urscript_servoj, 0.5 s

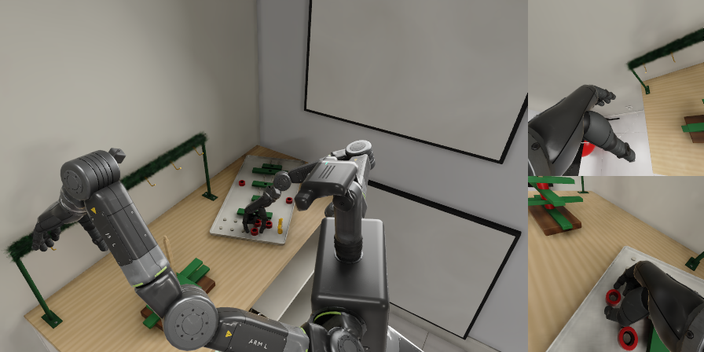R joints 72 102 -84 119 111 -32 1, 370 -370 20, -6 42 -91, 99 14 0, 22, tips 15 21 124, 15 73 126, 6 43 74, -10 41 66, -22 39 59. L joints 125 15 -47 42 52 -110 18, 594 202 479, 0 0 -100, -100 0 0, 96, tips 15 12 123, 21 -106 124, 4 -106 125, -13 -107 122, -28 -104 102. Torso joints 215. Base. Camera 90 654 1031, 18 -79 -58, -98 -21 -2
servoj([1.2496, 1.7770, -1.4663, 2.0719, 1.9411, -0.5585, 0.0172]) # right
rq_move(196) # right
set_thumb([0.015, 0.021, 0.124]) # right
set_index([0.015, 0.073, 0.126]) # right
set_middle([0.006, 0.043, 0.074]) # right
set_ring([-0.010, 0.041, 0.066]) # right
set_little([-0.022, 0.039, 0.059]) # right
servoj([2.1894, 0.2553, -0.8171, 0.7394, 0.9136, -1.9145, 0.3113]) # left
rq_move(0) # left
set_thumb([0.015, 0.012, 0.123]) # left
set_index([0.021, -0.106, 0.124]) # left
set_middle([0.004, -0.106, 0.125]) # left
set_ring([-0.013, -0.107, 0.122]) # left
set_little([-0.028, -0.104, 0.102]) # left
set_torso([0.215])
set_base([0.000, 0.000, 0.0000])

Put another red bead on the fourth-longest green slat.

servoj([1.2498, 1.7776, -1.4654, 2.0726, 1.9401, -0.5591, 0.0184]) # right
rq_move(224) # right
set_thumb([0.015, 0.026, 0.124]) # right
set_index([0.015, 0.064, 0.125]) # right
set_middle([0.006, 0.044, 0.073]) # right
set_little([-0.021, 0.039, 0.059]) # right
set_base([0.000, 0.000, -0.0001])
